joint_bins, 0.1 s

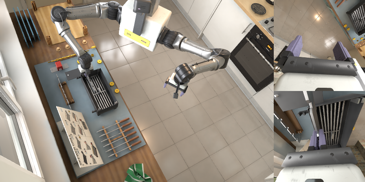R joints 99 45 -123 118 -99 62 19, 438 -211 1026, 2 1 -100, -82 58 -1, 4. L joints 149 61 -127 102 118 -101 34, 438 395 1391, 0 0 -100, 0 -100 0, 94. Torso joints 465. Base. Camera 1155 329 2454, -48 -9 -87, -45 88 16

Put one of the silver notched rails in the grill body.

125 124 129 140 120 130 146 0 128 128 128 128 128 128 128 255 128 128 128 128
